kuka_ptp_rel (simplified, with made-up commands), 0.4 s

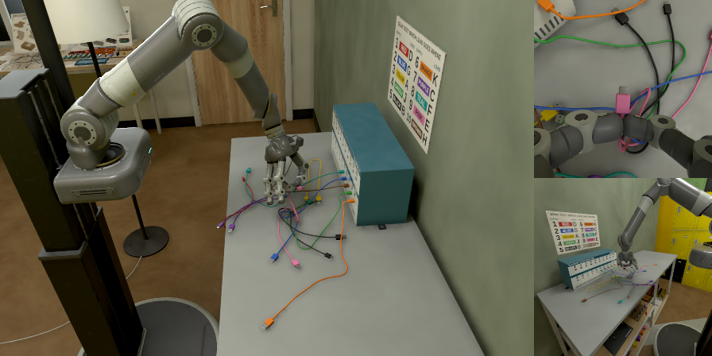R joints 1 49 32 110 117 -63 62, 603 95 110, 30 -42 -86, -76 -65 5, 0, tips 0 -12 159, 30 95 176, 0 8 162, -30 94 176. Torso joints 890. Base. Camera 510 -1015 893, 0 83 -55, 100 -4 -5

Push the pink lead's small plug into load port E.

PTP_REL {A1 -5.20, A2 2.37, A3 1.80, A4 -2.28, A5 -8.43, A6 -1.86, A7 -3.36}
